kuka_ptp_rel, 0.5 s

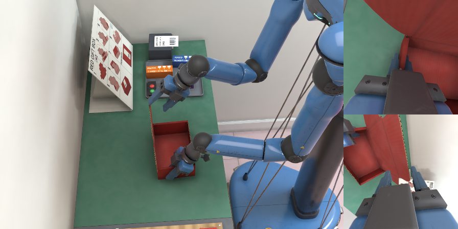R joints -29 15 114 -16 -92 -68, 571 -10 282, 64 4 -77, 77 1 64, 56. L joints -15 0 88 -12 -56 22, 544 132 26, 55 3 -83, 6 -100 0, 14. Torso joints 759. Base. Camera 548 1071 1529, -1 -64 -77, -100 5 -3

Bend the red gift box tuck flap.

R: PTP_REL {A1 1.29, A2 2.16, A3 -7.23, A4 0.76, A5 5.28, A6 -1.66}
L: GRIP(0.0)
